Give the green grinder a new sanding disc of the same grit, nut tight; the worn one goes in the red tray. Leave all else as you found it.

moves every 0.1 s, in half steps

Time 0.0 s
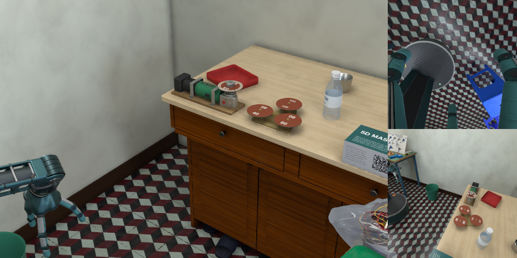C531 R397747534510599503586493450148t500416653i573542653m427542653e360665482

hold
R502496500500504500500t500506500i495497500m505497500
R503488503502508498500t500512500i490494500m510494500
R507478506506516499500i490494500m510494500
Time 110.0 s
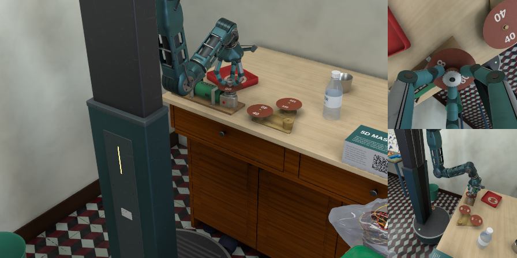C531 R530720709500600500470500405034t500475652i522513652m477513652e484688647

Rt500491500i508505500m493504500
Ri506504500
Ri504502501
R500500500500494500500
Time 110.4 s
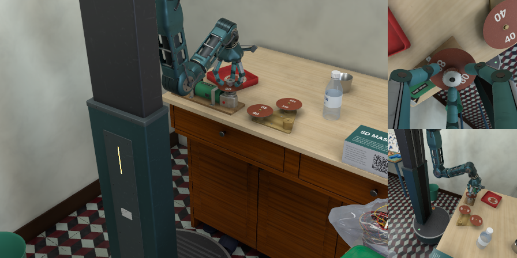C531 R530720709500600500470500405050t500466652i529517652m471517652e484688647

R500500500500466500500
R500500500500434500500
R502498500500416500500
R502498500500412500500
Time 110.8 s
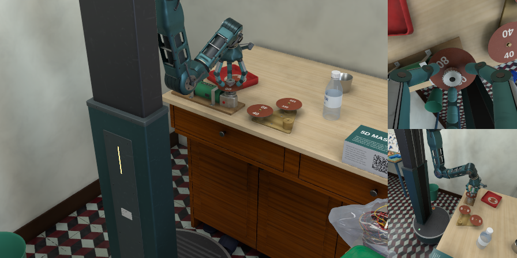C531 R530720709500600500508500400052t500466652i530517653m471517652e487688649

R502500500500412500500
R497500497500418500500
R472498478500448500500
R448498458500480500500
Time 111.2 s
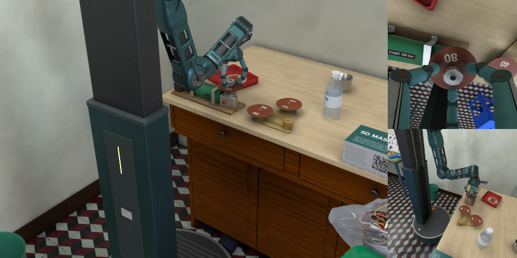C531 R529720709501600500555500417052t500466652i530517653m471517652e492687653

R439498462
R442500483500500502500
R457500517i493496498
R476502544i494496498
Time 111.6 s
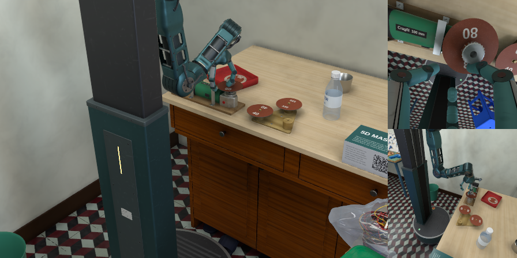C531 R517720703500600500558500419052t500466652i530517653m471517652e484688647

R507502561i497498499
R531502562
R548502543i507504502
R550504517i512507504
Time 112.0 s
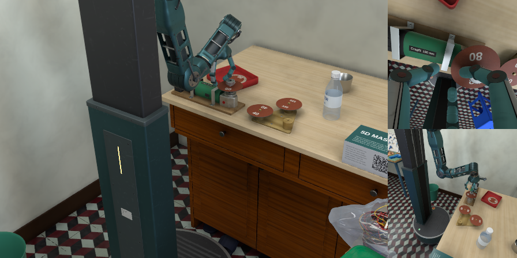C531 R520719714500600500559500419044t500466652i520512649m471517652e490687654

R537504481i513507504
R520502455i512507503
R496500442i507504501
R478500444i501500500
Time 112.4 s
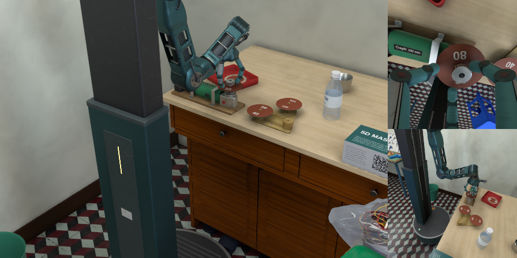C531 R525720708500600500559500419057t500466652i537522653m471517652e490687652

R461502463i496498500
R456502486i493496500
R463500519i492495499
R478500544i491495499
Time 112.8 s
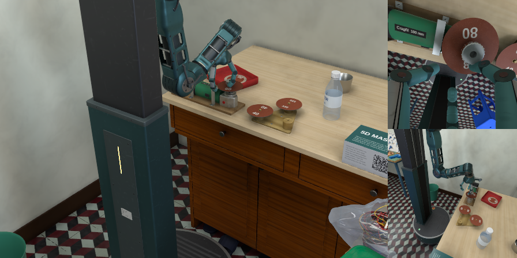C531 R518720702500600499558499418055t500466652i534520654m471517652e484688647

R504500564i493496499
R532502570
R549504550i506504502
R551504519i511506503
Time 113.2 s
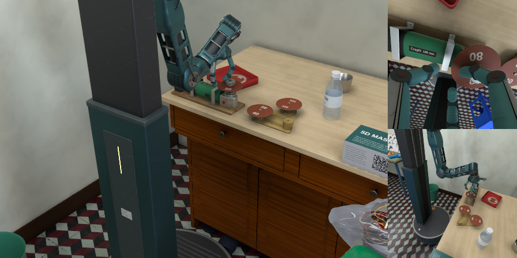C531 R519720713500600500558500419044t500466652i520511650m471517652e490687654

R539502480i512507503
R520500455i510506502
R494500441
R475500445
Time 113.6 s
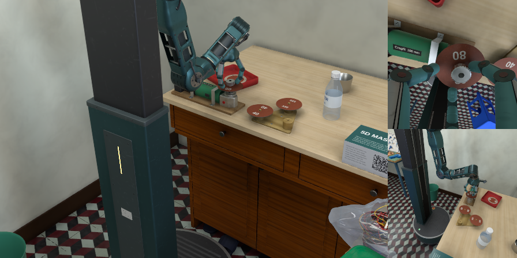C531 R525720707500600500559500419057t500466652i537521654m471517652e490687652

R461500465i496498499
R455500488i494496499
R461500518i492495498
R478502544i491495498
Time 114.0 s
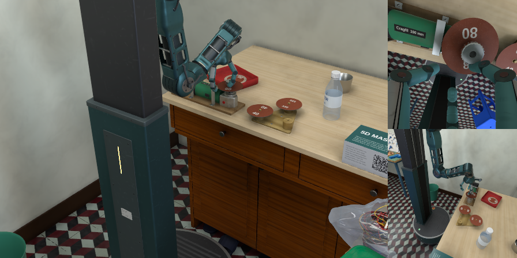C531 R518720703500600499558500418054t500466652i533519653m471517652e484688647

R505500562i494496499
R531502566
R547504547i506504503
R549506519i511506504
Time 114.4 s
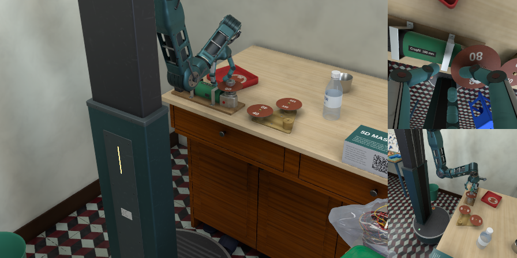C531 R520720714500600500559500419044t500466652i520511649m471517652e490687654

R537504481i513507504
R520500455i511506503
R496500442i506504501
R478500444
